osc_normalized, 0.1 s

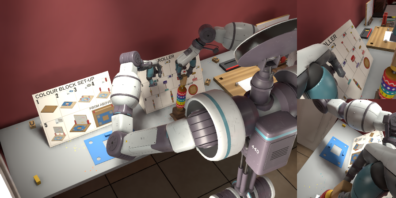R 568 -28 310, 0 1 -100, 0 100 1, 10, tips 22 36 153, 24 77 155, 9 56 79. L 658 79 237, -29 -30 -91, -71 70 0, 34, tips 24 -21 138, 23 -95 140, 9 -54 92. Base. Camera -611 716 1467, 65 -30 -70, -40 -92 2

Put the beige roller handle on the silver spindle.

[0.000, -0.001, -0.011, 0.000, 0.000, 0.000, 1.00, 0.000, 0.000, 0.000, 0.000, 0.000, 0.000, 0.000, 0.000, 0.000, 0.000, 0.000, 0.000, 0.000, 0.000, 0.000, 0.43, 0.000, 0.000, 0.000, 0.000, 0.000, 0.000, 0.000, 0.000, 0.000, 0.000, 0.000, 0.000]
